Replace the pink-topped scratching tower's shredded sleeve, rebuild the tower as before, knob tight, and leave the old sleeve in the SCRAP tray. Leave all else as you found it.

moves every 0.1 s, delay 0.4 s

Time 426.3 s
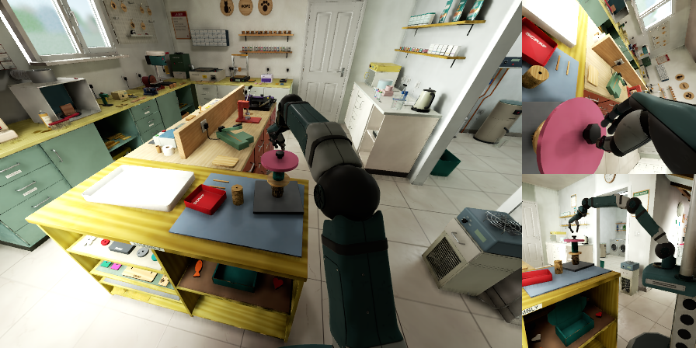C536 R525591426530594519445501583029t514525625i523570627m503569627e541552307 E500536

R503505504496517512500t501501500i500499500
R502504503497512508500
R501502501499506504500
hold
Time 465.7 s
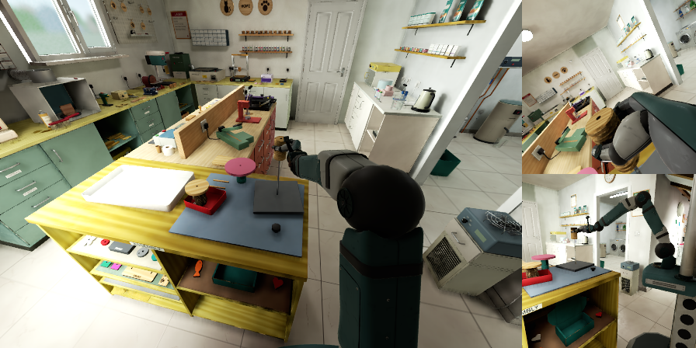C536 R525593430434527570573500568042t515517624i521574625m504576625e545544294 E500536

hold
hold
R501503500
R501508500
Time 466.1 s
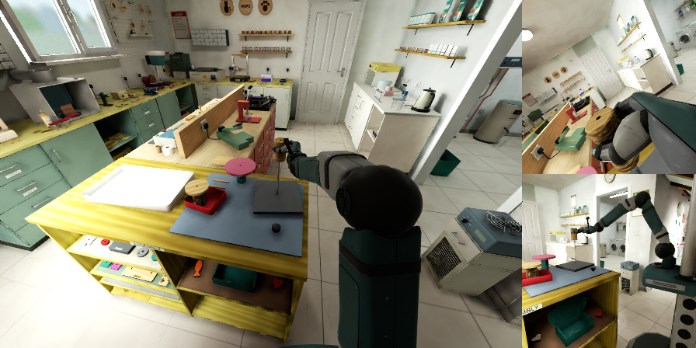C536 R525595430434527570573500568042t515517624i521574625m504576625e545544295 E500536

R501513501
R500517501
R500524500
R501529500
R501533500
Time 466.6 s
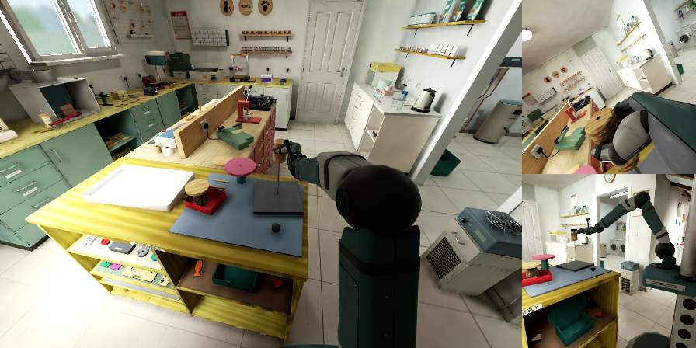C536 R525597430435527571573500568042t515517624i521574625m504576625e545545296 E500536

R500535500
R500537500
R500537500
R500536500
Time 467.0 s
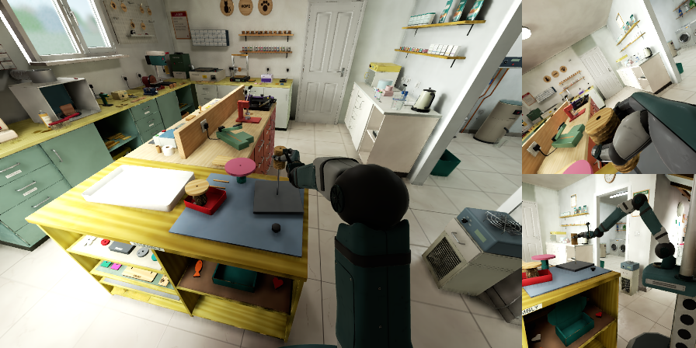C536 R525607431435527571573500568042t515517624i521574625m504576625e545547300 E500536

R501536500
R501536500
R500536500
R500532500
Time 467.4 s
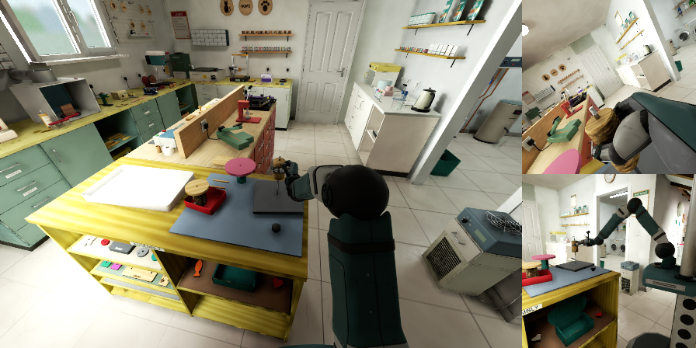C536 R525622431435527571573500568042t515517624i521574625m504576625e544553307 E500536

R500527500
R501519500
R501512500
R500507500
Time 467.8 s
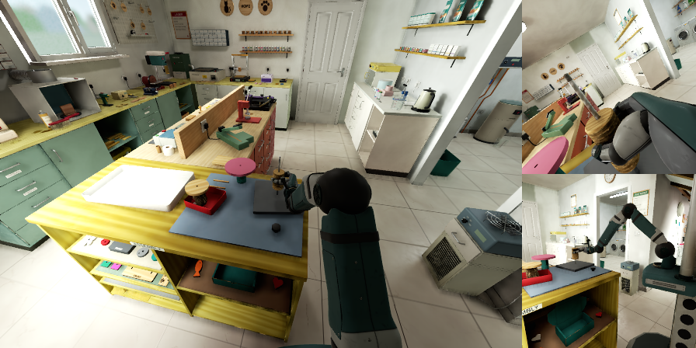C536 R525638431435527571573500568042t515517624i521574625m504576625e544560316 E500536

R500506500
hold
hold
Rt502526494i500484496m500492499
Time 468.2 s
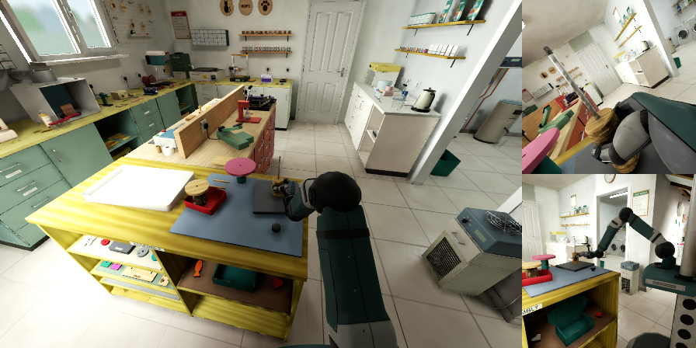C536 R525647431435527571573500568042t515517624i521574625m504576625e543565320 E500536

R500500500t500509499i500495499m500497500
Rt500499500i500501500m500501500
Rt500497500i500503500m500503500
Rt500495500i500505500m500505500
Rt500485500i500516500m500516500
Rt500487500i500514500m500512500
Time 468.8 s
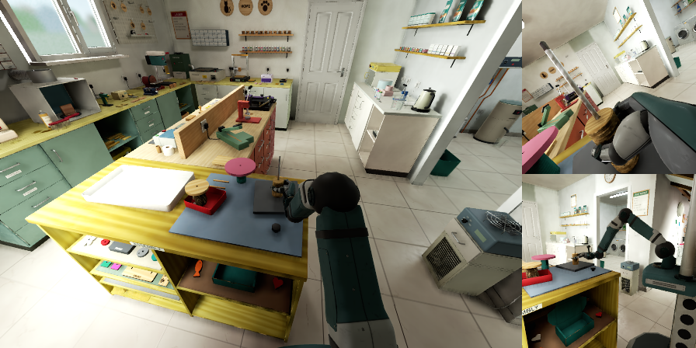C536 R525648431435527571573500568045t515516624i521575625m504577626e543566321 E500536

Rt500492500i500510500
Ri500502500
R501499499t500507500i500494500m500494500
R505499495500501501500t500512500i500489500m500488500
R510500488500502501500t500512500i500489500m500488500
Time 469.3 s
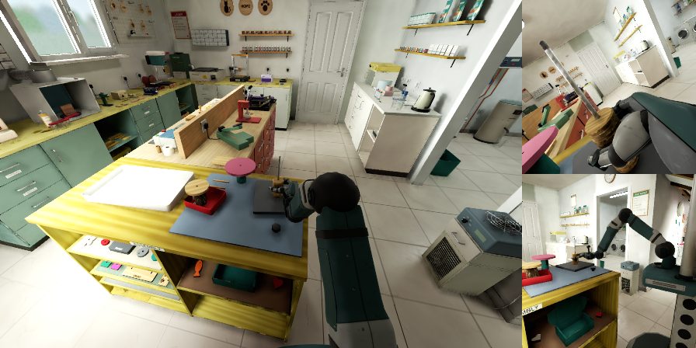C536 R525648431435527571573500568069t515504625i521588626m504589626e543566321 E500536

R517500480500503500500t500511500i500489500m500489500
R520500474500503500500t500498500i500495500m500494500
R513499471499503504500t500498500i500499500m500499500
R502499471497502509500t501511499i500492499m500495499
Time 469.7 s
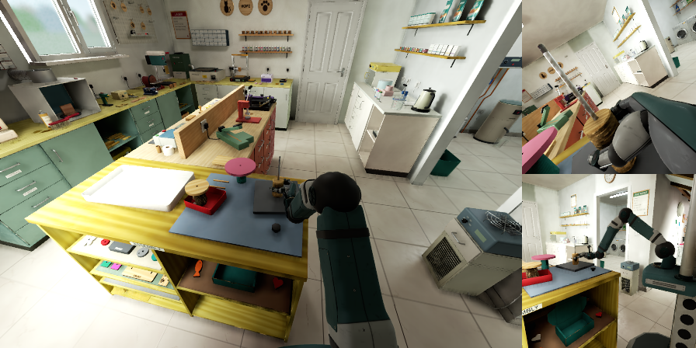C536 R527648428435527571574501567054t515512625i521581626m504581626e544565320 E500536

R487498470494501515500t500504500i500498500m500499500
R473497471492500521500t500505500
R460496477490499523500m500501500
R452495485489498523500
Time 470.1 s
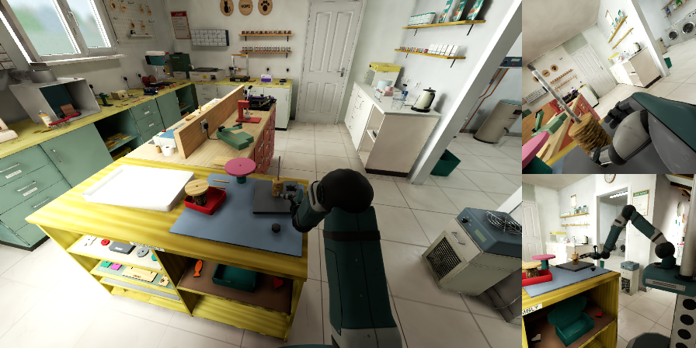C536 R533648418437525574577505564049t515513625i521577626m504576626e546561317 E500536

R448495491488498522500
R447495495488498521500
R445494498487499520500
R444494498486499519500
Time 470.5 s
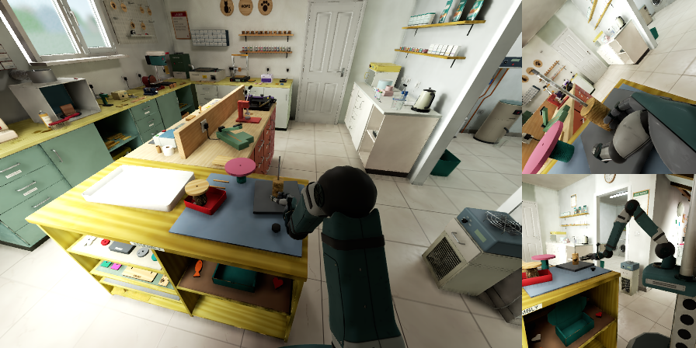C536 R520646407431514571570535562040t515519625i521574626m504574625e542555310 E500536

R444494498486500518500
R444495498486501517500
R444496498486501516500
R443495497485502516500
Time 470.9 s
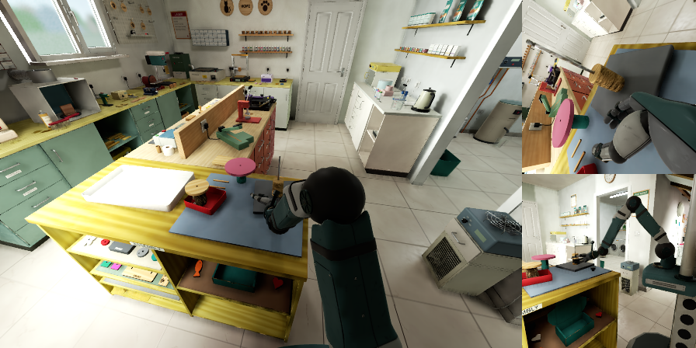C536 R498643405427505568553566553040t515519625i521574626m504574625e535552305 E500536

R443496497485503515500
R444498497485504514500
R448501497486504513500
R454503497488504511500
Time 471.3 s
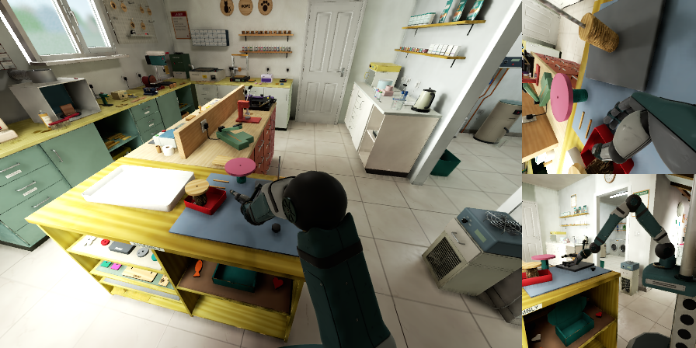C536 R474641404427500569534587536040t515519625i521574626m504574625e527552302 E500536

R467503498491503507500
R479503499495502504500
R490501499498501502500
hold
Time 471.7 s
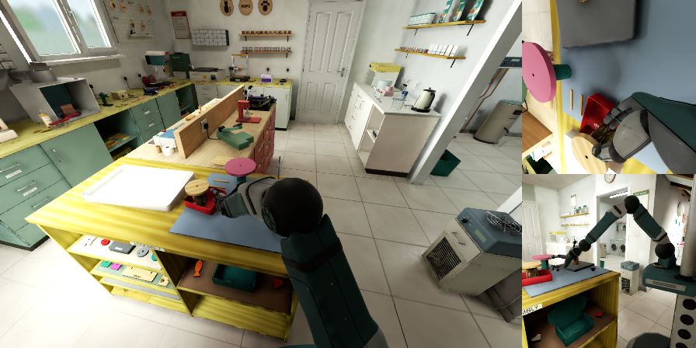C536 R451641403432501573517598514040t515519625i521574626m504574625e518555302 E500536

hold
R500500499
R500500499500500500500
hold
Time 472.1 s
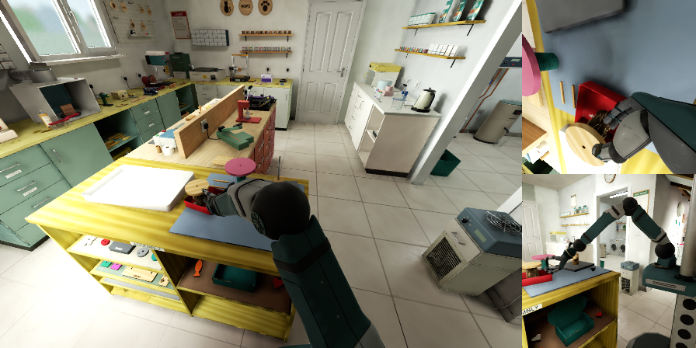C536 R444642403433502575511599507040t515519625i521574626m504574625e514559303 E500536

R500500500t500506500i500494500m500495500
R498500503
R495500506i500494500m500495500
R490500511t500505500i500494500m500495500
R487500514t500504500i500494500m500495500
R489500512t500505500i500494500m500495500
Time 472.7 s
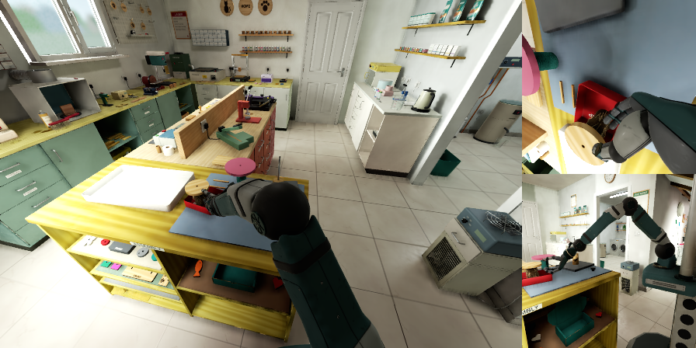C536 R443642403433502575511599507035t515521625i521572626m504572625e514558303 E500536

R493500508t500505500i500494500m500495500
R496499504t500505500i500494500m500495500
Rt500505500i500494500m500495500
R500500500t500505500i500493500m500495500
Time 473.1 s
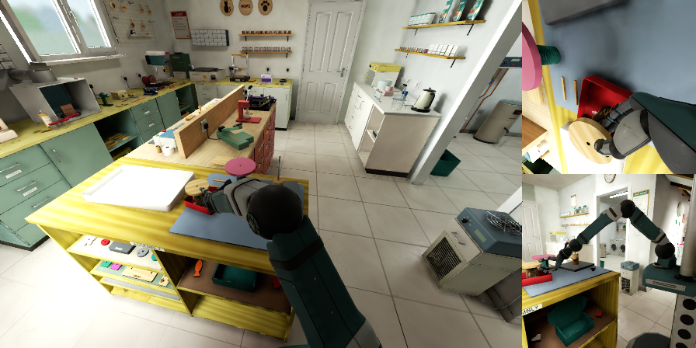C536 R439642408433503574511599507023t515527625i521564626m504566625e512562305 E500536

Rt500505500i500498499m500495500
Rt500500499m500495500
Rm500495500
Rt500509497i499493498m500498499
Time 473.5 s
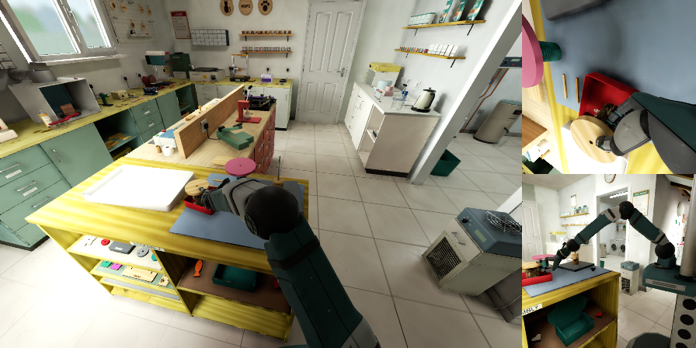C536 R438642409433502574511599507012t516532625i521558626m504560625e511564307 E500536

Rt502526491i499483494m500495497
R500500500500500500500t504540482i498475489m501490494
Rt506542478i498472485m501487492
Rm501486492
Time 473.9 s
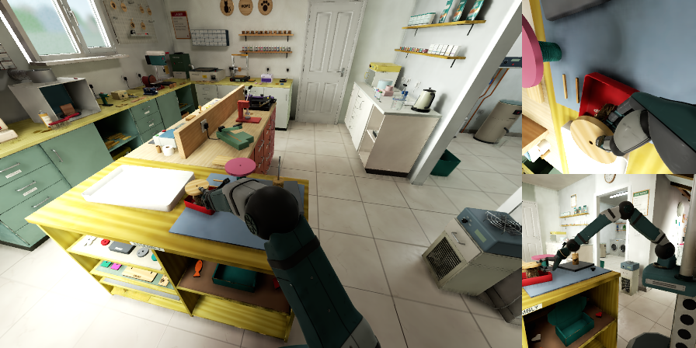C536 R438642409433502574511599507009t516532624i521557625m504555626e511564307 E500536

hold
hold
R501498500t505539478
R501495500
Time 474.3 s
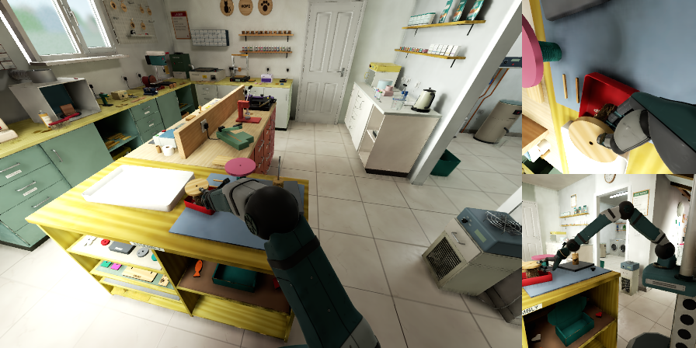C536 R438642409433502574511599507005t515536624i521557626m505556625e510564307 E500536

R500491500
R500488500
R500490500
R500493500
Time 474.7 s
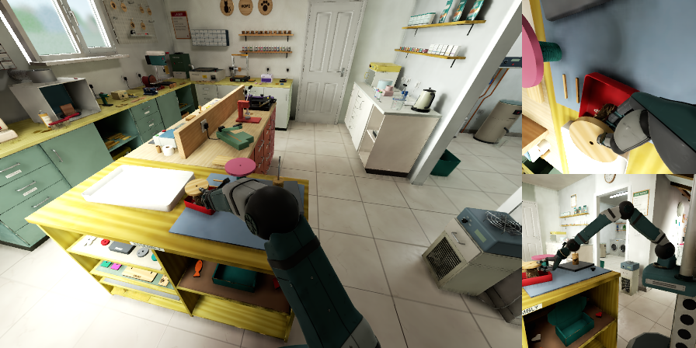C536 R438641409433503574511599507005t515536624i521557626m505556625e511563306 E500536

R500496500
hold
hold
hold
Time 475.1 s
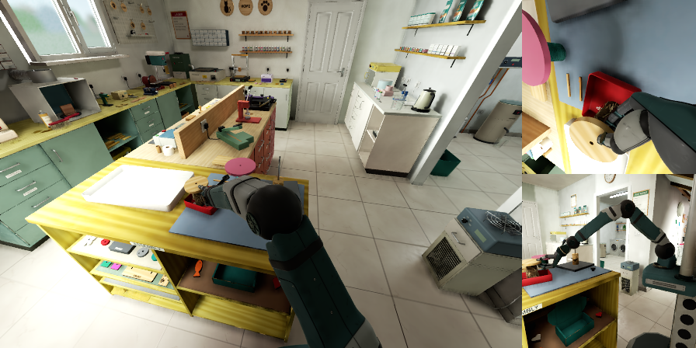C536 R438637409433503574511599507005t515536624i521557626m505556625e511562306 E500536

R505497500
R511494501500501500500
R522489501500503500500
R531483502500504500500
R539478503500505500500
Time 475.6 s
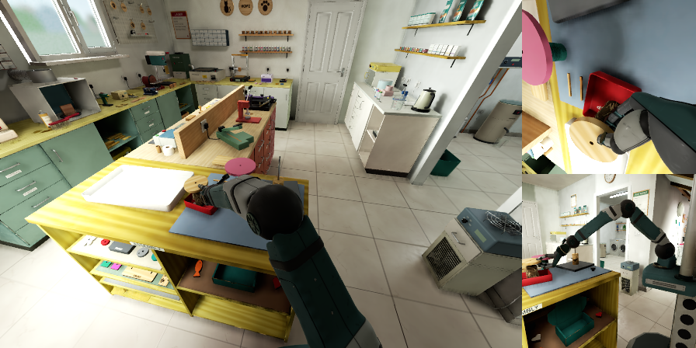C536 R438637409433503574511599507005t515536624i521557626m505556625e512562305 E500536

R545476504500506500500
R548475504500507500500
R548475504500507500500
R547474504499508500500
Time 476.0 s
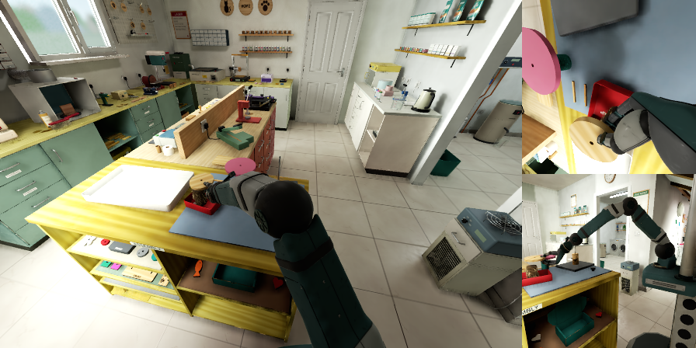C536 R448631410437503577512599506005t515536624i521557626m505556625e518555302 E500536

R547475504499508500500
R548475504500508500500
R548475504500508500500
R547475505500508500500
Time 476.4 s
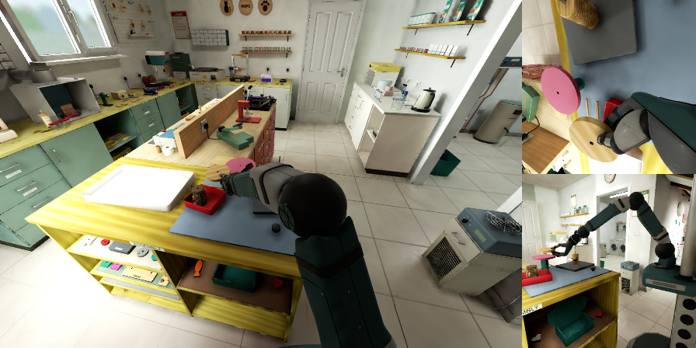C536 R466622412444503583512599505005t515536624i521557626m505556625e526549297 E500536

R548476505500508500500
R548477505500509500500
R549478505500509501500t506539479m500485491
R550482505500509500500
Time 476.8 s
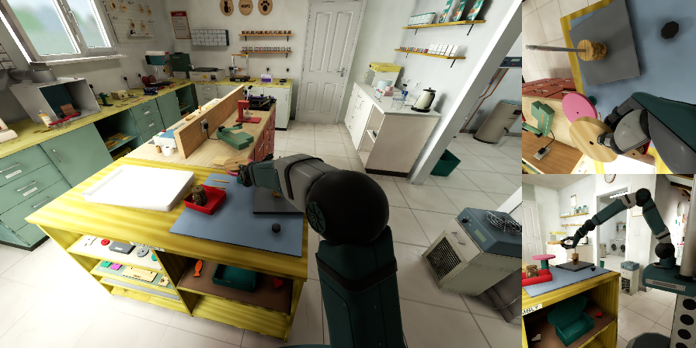C536 R486611413453503588512599503005t515536624i521557626m505556625e534544290 E500536

R549486505500509500500
R543493504500508500500
R536500504500506500500
R525507503500504500500
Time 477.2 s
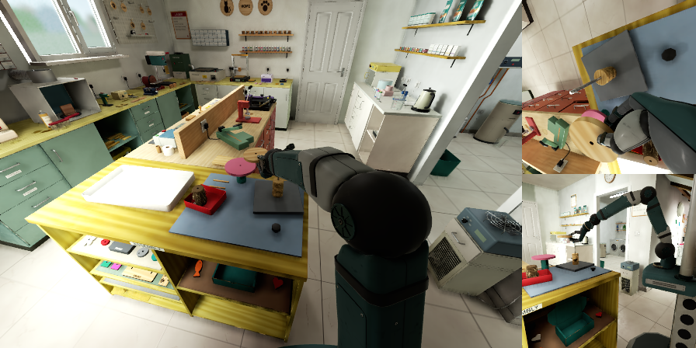C536 R507601415465503593512599501005t515536624i521557626m505556625e540540285 E500536

R514511502500503500500
R506511501
R502509500
hold
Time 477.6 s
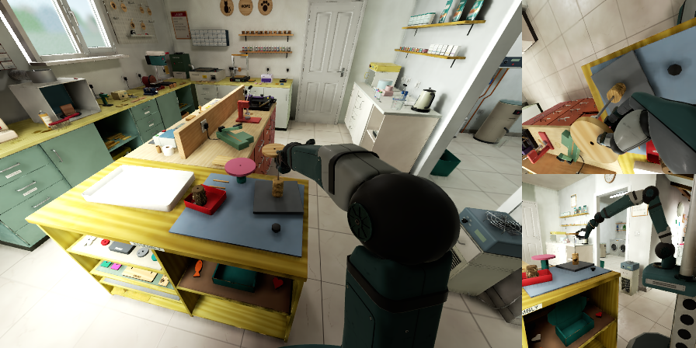C536 R525598417475504597512599499005t515536624i521557626m503556625e544539283 E500536

hold
hold
R500500500
hold
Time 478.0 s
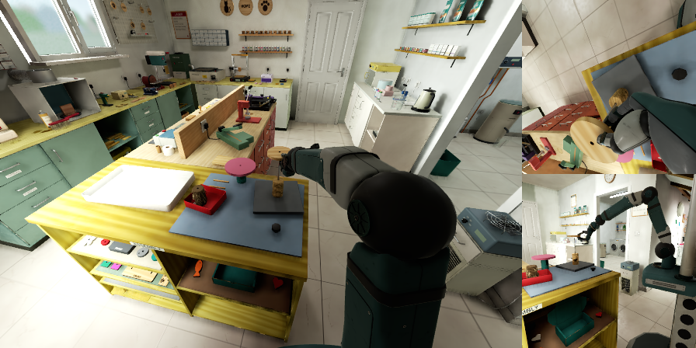C536 R529602418477504597512599499005t515536624i521557626m503556625e545540285 E500536

hold
R501502500501500500500
R501504501
R501505501501500500500
R500506500
R500506500
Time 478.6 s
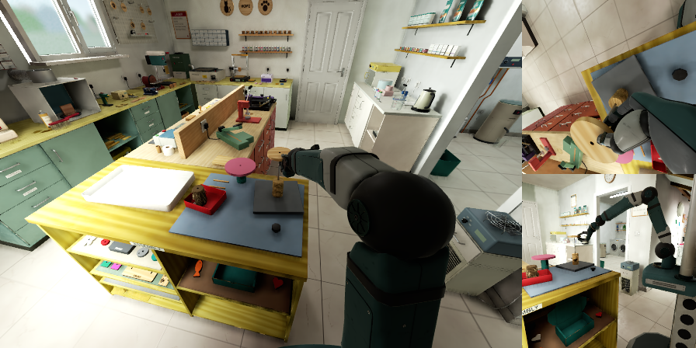C536 R529603418477503597512599499005t515536624i521557626m503556625e545540285 E500536

R500506500
R500506500
R500505500
R500504500t505539479i498471484m502486492
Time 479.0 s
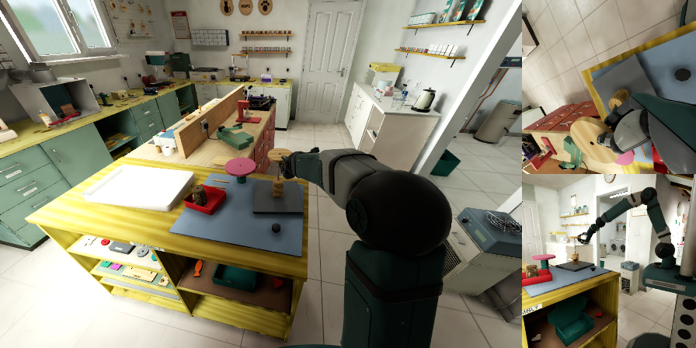C536 R529605418477502597512599500005t515536624i521557626m503556625e545540286 E500536

R500504500
R500504500
R500503500
hold
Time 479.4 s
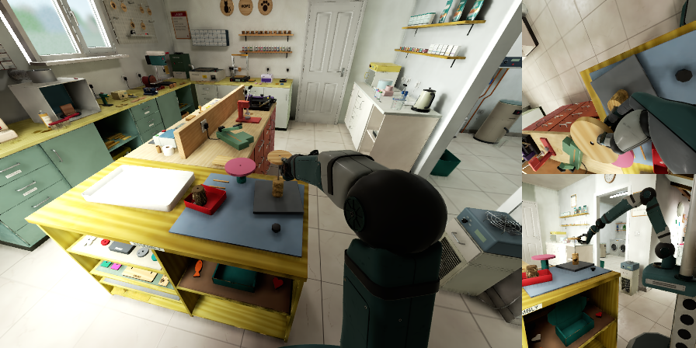C536 R529607418477502597512599500005t515536624i521557626m503556625e545541287 E500536

hold
hold
R501504500
R501509500501500500500
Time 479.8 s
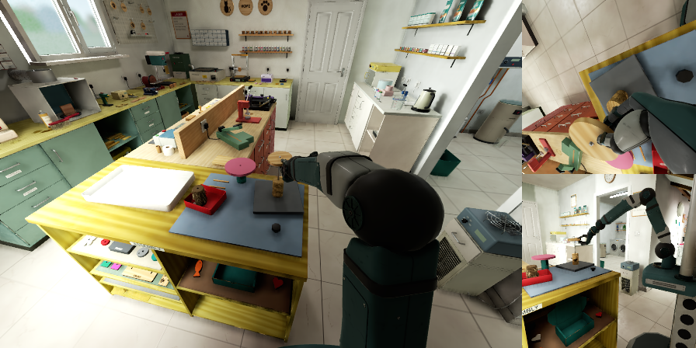C536 R529609418477502597512599500005t515536624i522556626m506557625e544541287 E500536

R500514500
R500517500
R500522500
R500527500
R500532500
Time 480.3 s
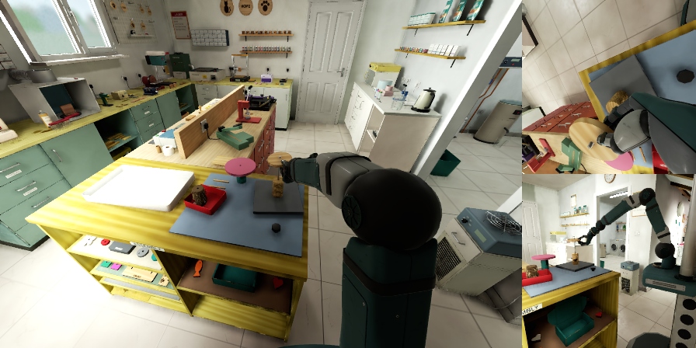C536 R529611418477502597512599501005t515536624i522556626m506557625e544541288 E500536

R500535500
R501533500
R501529500
R500520500
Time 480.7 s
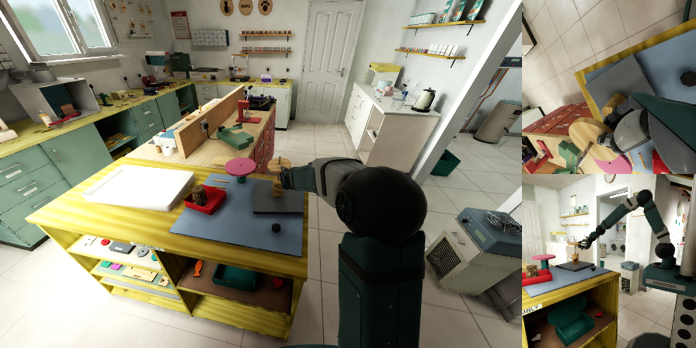C536 R529620418477502597512599501005t515536624i522556626m506557625e544543292 E500536

R500513500t507539479i497472485m499484491
R500508500
R501506500
R501504500
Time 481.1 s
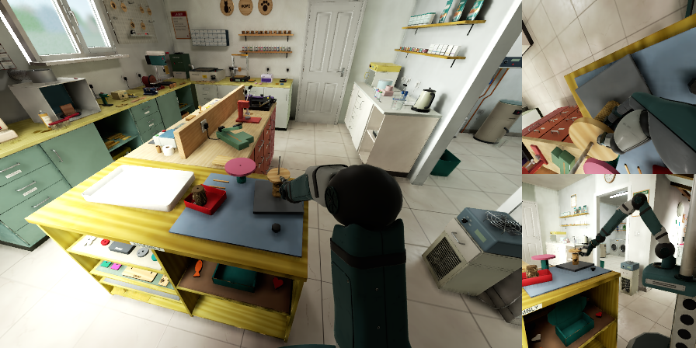C536 R529634418477502597512599501005t515536624i522556626m506557625e543547300 E500536

R501502500
hold
hold
R501500500t502521492i498485494m497491495
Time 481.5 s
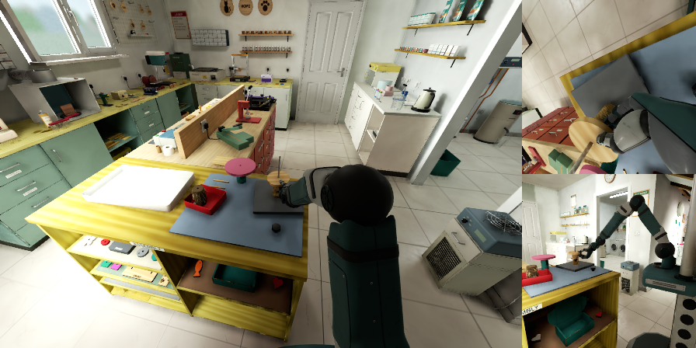C536 R529638418477501597512599501005t517536624i522556626m509556625e542549302 E500536

Rt499500500i500499500m500499500
Rt500498500i500502500m501502500
Rt500496500i500504500m502504500
R500499500t500491499i500511499m501512500
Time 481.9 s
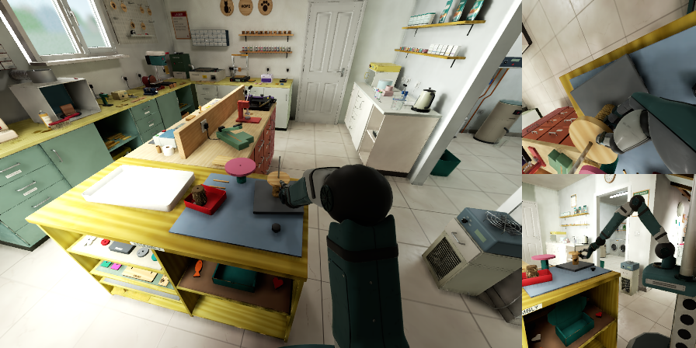C536 R529638418477501597512599501005t517536624i522556626m509556624e542549302 E500536

Rt499489499i500514499m500512500
Rt499492500i499509500m498509501
Rt499497500i499504500m496504500
R501500499t499496500i499505500m497505500
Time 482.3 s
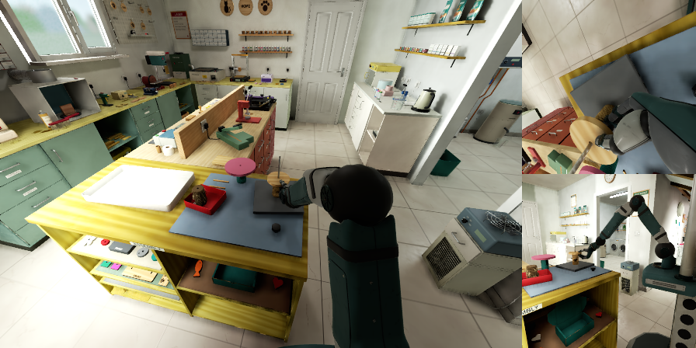C536 R529638418477502597512599501012t517532625i522559626m509559625e542549302 E500536

R502500494t499492500i500508500m497509500
R502500487
R501499483t500495500
R498500483i500502500
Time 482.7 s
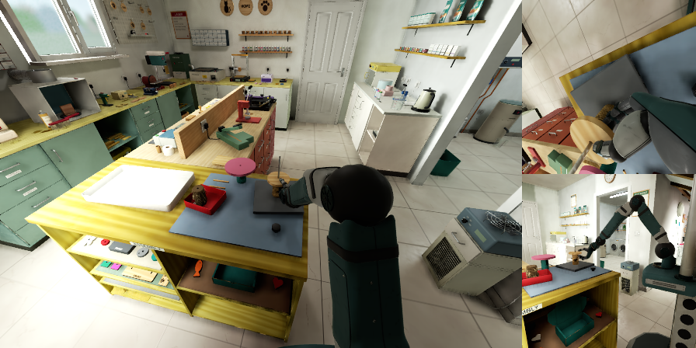C536 R529638418477502597512599501032t516523624i521570626m507569625e542549302 E500536

R486502488501497501500
R473503494501495500500
R463505503501493500500
R458505512501493500500
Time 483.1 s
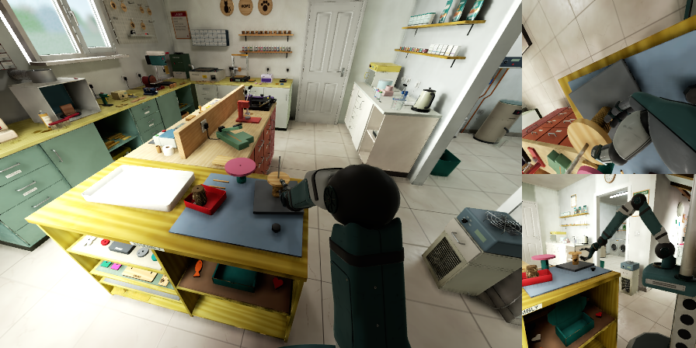C536 R530638413477502597512599501047t515516624i521577626m504578625e543547299 E500536

R458506522501493499500
R461504530501493498500
R464502536500494498500
R466501538500495498500
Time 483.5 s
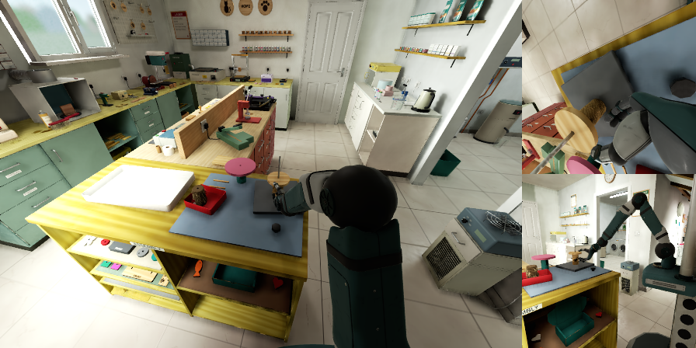C536 R520639411471500596512599503047t515516624i521578625m504578625e540547299 E500536

R468502537501495498500
R471502534501496498500
R479502526501497498500
R488501515501498499500
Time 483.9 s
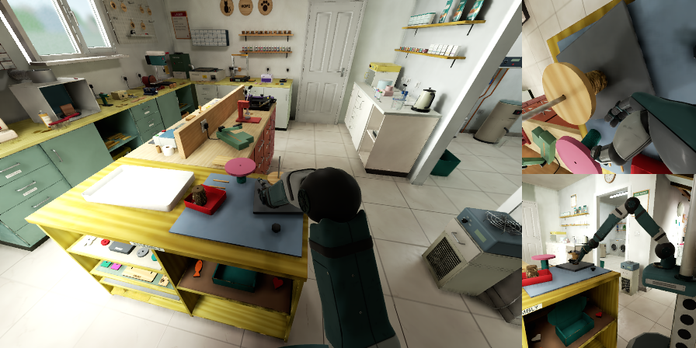C536 R503641423462500593513599505047t515516624i521578625m504578625e533554308 E500536

R494500506
R498500502
hold
hold
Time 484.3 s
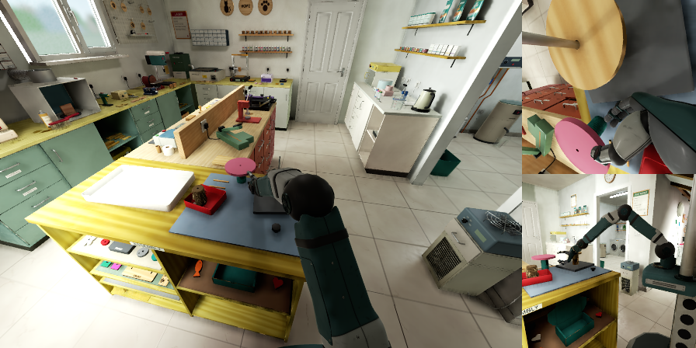C536 R490642437456500590516598507048t515515624i521578625m504578625e528564317 E500536

hold
R499500503t500505500i500495500m500495500
R497500507
R494500513t500505500i500495500m500495500
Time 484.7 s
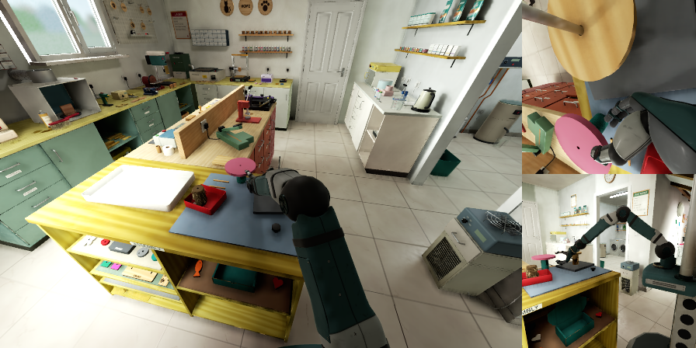C536 R489642439456500590516598508048t515515624i521578625m504578625e528566318 E500536

R492500517t500504500i500495500m500495500
R491501520500499500500t500504500i500495500m500495500
R491501519i500495500m500495500
R493500514t500504500i500494500m500495500
R496499509t500504500i500495500m500495500
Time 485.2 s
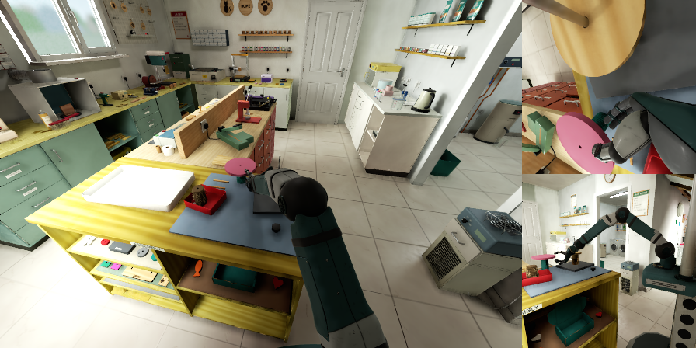C536 R487642442456500590516598508039t515520624i521574625m504574625e527568320 E500536

Rt500504500i500494500m500495500
Rt500504500i500494500m500495500
R500500500t499504500i500494500m500495500
Rt499504500i500499500m500495500
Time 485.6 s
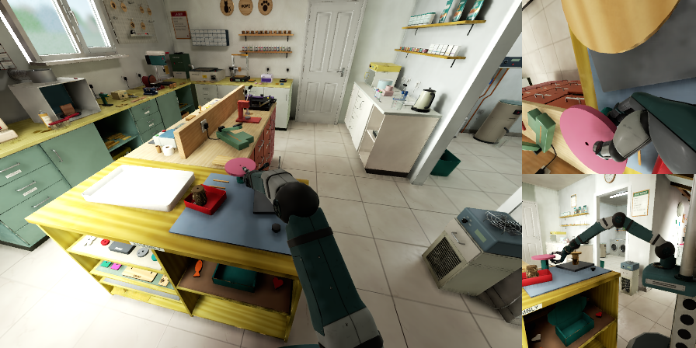C536 R484643449455500589516598508029t516523624i521568626m504568625e525575324 E500536

Rt500505500m500495500
Rt500505500m500495500
Rt500505500m500495500
Rt500503500m500500499
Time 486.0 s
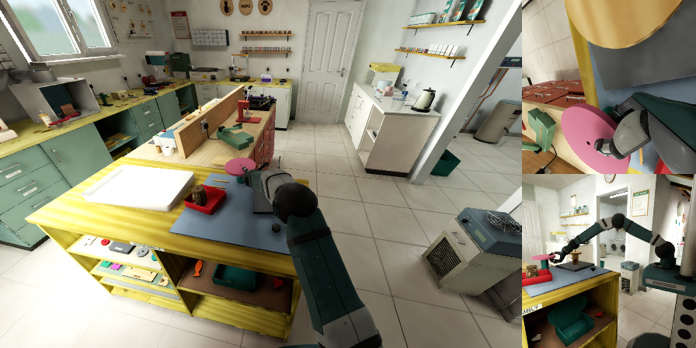C536 R483642450455500589516598508017t515529624i521561626m504561625e525576324 E500536

Rt501515495i499489496m500495497
Rt503529487i499479492m500489494
Rt505538479i498473487m501484492
hold
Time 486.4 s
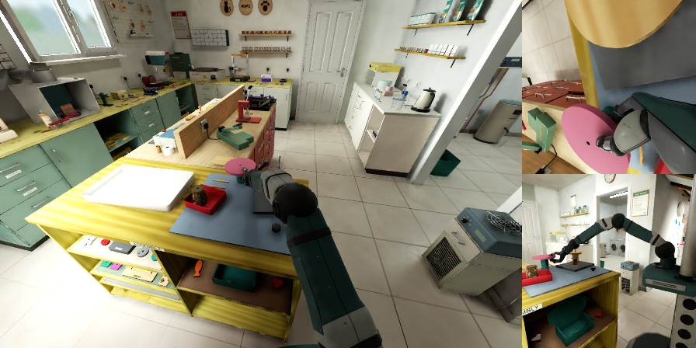C536 R483642450455500589516598508012t515532625i521562626m504557626e525576324 E500536

Rt505537480i497474488m501484492
hold
Rm498483491
hold
